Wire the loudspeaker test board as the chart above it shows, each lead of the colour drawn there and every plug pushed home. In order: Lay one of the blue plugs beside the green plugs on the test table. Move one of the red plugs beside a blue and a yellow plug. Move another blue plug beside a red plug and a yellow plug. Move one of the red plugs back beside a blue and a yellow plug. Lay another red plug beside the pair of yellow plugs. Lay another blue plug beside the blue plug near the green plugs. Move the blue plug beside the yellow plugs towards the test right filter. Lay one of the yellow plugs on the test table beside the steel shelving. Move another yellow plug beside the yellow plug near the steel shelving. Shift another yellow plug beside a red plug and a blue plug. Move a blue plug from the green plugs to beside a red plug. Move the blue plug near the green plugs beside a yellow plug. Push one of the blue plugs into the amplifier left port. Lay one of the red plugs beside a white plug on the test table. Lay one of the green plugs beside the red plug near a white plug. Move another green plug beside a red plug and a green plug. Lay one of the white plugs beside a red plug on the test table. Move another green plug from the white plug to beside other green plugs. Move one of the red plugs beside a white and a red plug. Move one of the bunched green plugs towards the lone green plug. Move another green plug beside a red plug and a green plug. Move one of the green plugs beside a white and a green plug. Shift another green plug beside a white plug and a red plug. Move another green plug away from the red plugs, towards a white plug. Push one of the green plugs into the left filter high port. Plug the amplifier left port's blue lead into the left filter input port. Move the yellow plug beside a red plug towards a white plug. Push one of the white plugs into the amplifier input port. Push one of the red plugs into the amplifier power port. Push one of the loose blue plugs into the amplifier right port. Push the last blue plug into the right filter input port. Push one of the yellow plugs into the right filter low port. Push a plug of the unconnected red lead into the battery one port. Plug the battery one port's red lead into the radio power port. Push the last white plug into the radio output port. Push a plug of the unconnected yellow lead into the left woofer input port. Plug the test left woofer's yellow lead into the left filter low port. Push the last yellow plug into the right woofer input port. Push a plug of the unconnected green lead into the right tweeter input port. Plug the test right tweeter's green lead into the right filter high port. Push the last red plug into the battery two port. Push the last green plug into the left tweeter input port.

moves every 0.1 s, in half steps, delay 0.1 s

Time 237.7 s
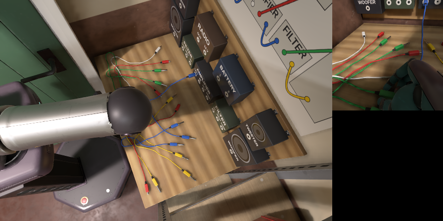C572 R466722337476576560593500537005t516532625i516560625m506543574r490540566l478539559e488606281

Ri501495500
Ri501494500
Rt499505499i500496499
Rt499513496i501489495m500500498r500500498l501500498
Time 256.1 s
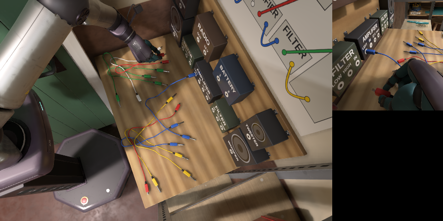C572 R504696374559577525540500408001t516536624i516560625m506545562r490543556l478542551e455588333

R504576558502450500500t503515495i502485495
R503590554502452500500t503517494i503483494
R504598550502456500500t502518493i503481492
R506594542500464500500t502519493i504480492
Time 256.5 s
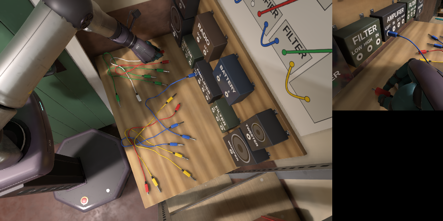C572 R504708384550577540562500422000t518537624i516559625m506545562r490543556l478542551e455595336

R512582531500474500500
R514562521
R514540511
R509522506t501510497i500489496
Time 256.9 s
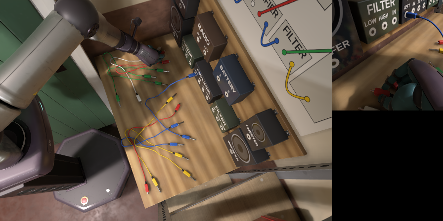C572 R506721389544577546572500431000t517537624i519559626m506545562r490543556l478542551e455606339

Rt501500500i499500500
Rt500498500i499502500
R500498498t501496500i500504500
Rt499493500i499506500m500499503r500499502l500499501
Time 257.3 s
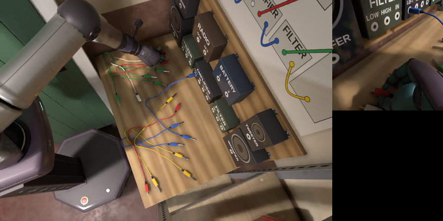C572 R506723390544577547573500431003t517535624i518561626m506545562r490543556l478542551e455609339

Rt499493500i498506500m500499507r500497503l501497503
Rt498495500i497503500m500498507r500498506l500498505
Rm500499507r500499504
R498494498m500500502l500500502
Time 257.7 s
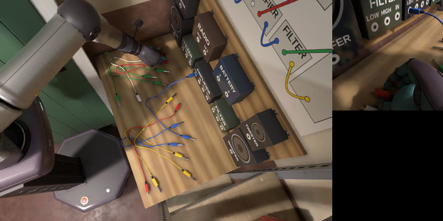C572 R507723390544577547573500431012t516528624i516567626m506543569r490540560l478539555e455609339

R498486498m500500502r500500502l500501503
R497468495m500500502
R494448491r500500502
R490436488r500500502l501500501e496438491
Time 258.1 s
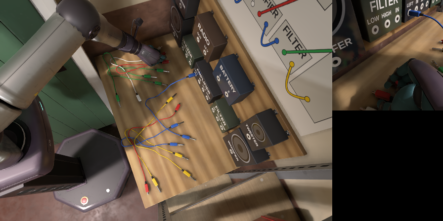C572 R506720390544577547573500431012t516528624i515567626m506542572r490540563l478540558e455608339

R490434488m500501502r500500502e491436492
R492450488r500500502e491450494
R493468493l500499501e497472495
hold
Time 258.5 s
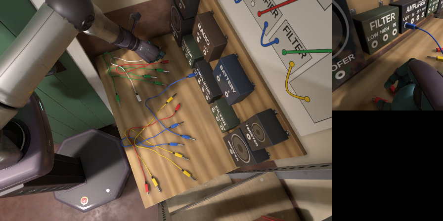C572 R505711388544577547573500431012t516528624i515567626m506543574r490540565l479540559e455598338

hold
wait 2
R499492487500504500500i499499500
R495484476500508500500
R491470455500516500500i500499500
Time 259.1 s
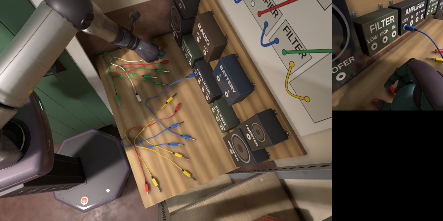C572 R505710388544577547573500431012t516528624i515567626m506543574r490540566l478539559e455596337

R486456438500526500500
R484442417500534500500
R481432402500542500500
R479426394500544500500
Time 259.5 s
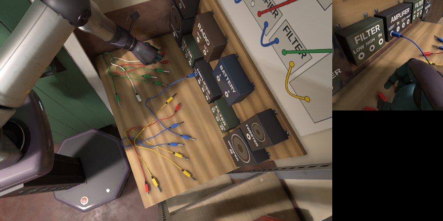C572 R504706381548577543566500425012t516528624i515566626m506543574r490540566l478539559e455590335

R478424389500546500500
R482426388500548500500
R489434387500548500500
R498450391500548500500
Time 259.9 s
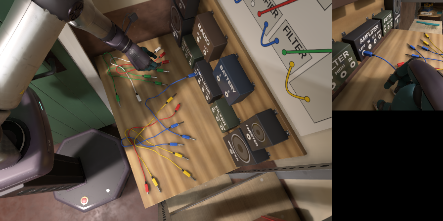C572 R501693363557577529545500411012t516528624i515566626m506543574r490540566l478539559e455579329

R505470399500548500500
R503498425500548500500
R499528457500548500500
R486556499498548500500
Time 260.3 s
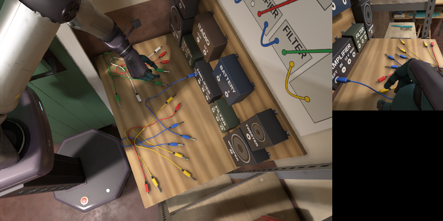C572 R501687347563576514520501402012t516528624i515566626m506543574r490540566l478539559e457574323

R473576533498548500500
R463584552500544500500
R462580555500538500500
R468564546500530500500
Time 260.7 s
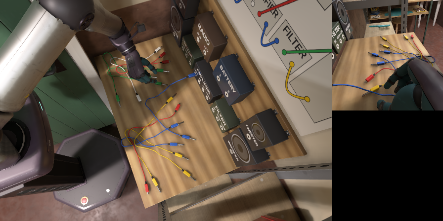C572 R499697349564576497495500400012t516528624i515566626m506543574r490540566l478539559e459587330

R477546532500520500500
R486526518502512500500
R493512507
hold
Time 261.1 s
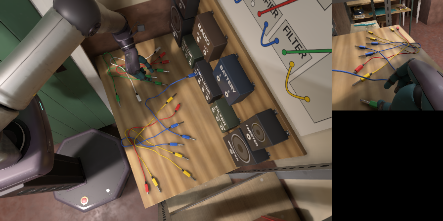C572 R494706355563576488481500402012t516528624i515566626m506543574r490540566l478539559e458600335

hold
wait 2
R505506497t500501500
R509514496
R520530494
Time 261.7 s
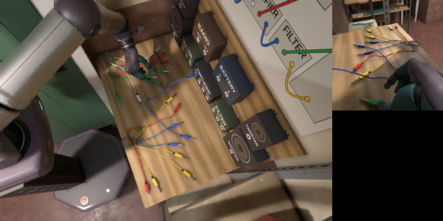C572 R494707355563577488480500402012t516528624i515566626m506543574r490540566l478539559e458600335

R528542494
R532552492498500500500t499500500
R532552492
R526548493
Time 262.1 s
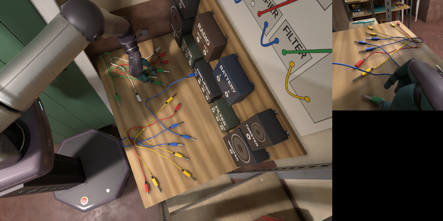C572 R498712355563577487480500402011t516528624i515566626m506543574r490540566l478539559e459606336

R518542493
R511534494
R505528495
R501520496
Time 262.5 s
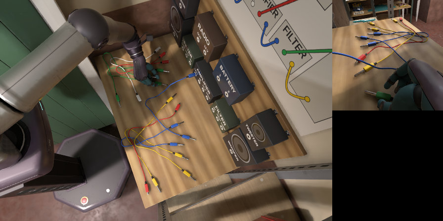C572 R502720354563576487480499402011t515528624i515566626m506543574r490540566l478539559e460614336

R500514498
hold
hold
hold
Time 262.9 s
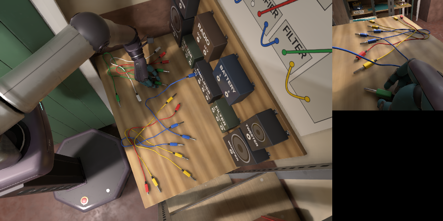C572 R502722354563576487480500402011t515529624i515566626m506543574r490540566l478539559e460616336

Rt499504500i500494499
hold
Ri500494500
Rt499505500i500496500
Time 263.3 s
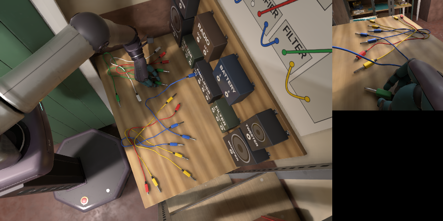C572 R502723354563576487480500402007t516530624i515562625m506543574r490540566l478539559e460616336

Ri500496500
Rt499505500i501495500
Rt499502499i500499499
Rt500510497i502491497m500500498r500500499l501500499
